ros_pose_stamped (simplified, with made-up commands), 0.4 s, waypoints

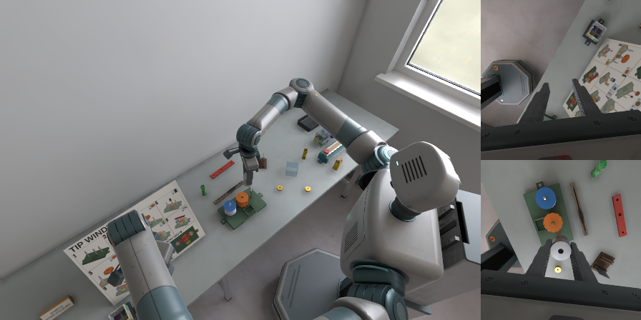R 546 -143 178, 0 0 -100, 59 -81 0, 39. L 640 339 311, -1 0 -100, 99 16 -1, 50. Base. Camera 337 461 1077, 24 -59 -77, -93 -36 -1
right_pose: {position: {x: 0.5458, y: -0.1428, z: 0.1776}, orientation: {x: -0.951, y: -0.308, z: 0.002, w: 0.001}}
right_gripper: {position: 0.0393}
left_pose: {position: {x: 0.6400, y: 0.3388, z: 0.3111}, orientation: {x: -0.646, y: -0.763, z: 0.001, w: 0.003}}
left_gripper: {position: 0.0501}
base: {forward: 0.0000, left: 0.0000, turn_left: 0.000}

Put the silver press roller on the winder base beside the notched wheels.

right_pose: {position: {x: 0.5305, y: -0.1445, z: 0.1612}, orientation: {x: -0.947, y: -0.322, z: 0.002, w: 0.004}}
right_gripper: {position: 0.0334}
left_pose: {position: {x: 0.6400, y: 0.3381, z: 0.3113}, orientation: {x: -0.646, y: -0.763, z: 0.001, w: 0.003}}
base: {forward: 0.0000, left: 0.0001, turn_left: 0.000}
